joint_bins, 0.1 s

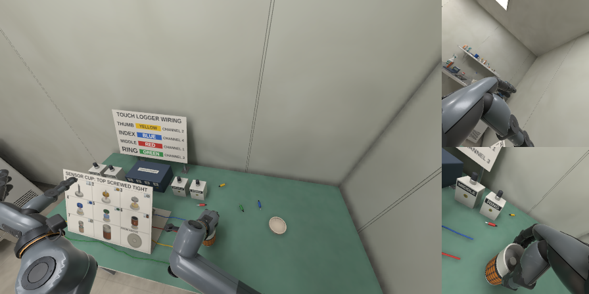R joints 0 1 -55 94 -37 -92 86, 420 8 105, 1 0 -100, 84 -54 1, 58, tips 16 7 124, 27 81 125, 6 82 124, -14 43 56. L joints -34 15 -1 137 -78 -43 154, 428 386 469, 99 12 -3, 10 -92 -38, 96, tips 17 13 122, 29 -106 123, 6 -107 125, -18 -107 121. Torso joints 794. Base. Camera 134 -11 777, 75 -10 -65, -13 -99 0

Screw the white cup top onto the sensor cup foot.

129 118 133 118 123 118 143 114 128 128 128 128 128 128 128 128 128 128 128 128 128 128 128 128 128 128 128 255 128 128 128 128 128 128 128 128 128 128 128 128 128 128 128 128
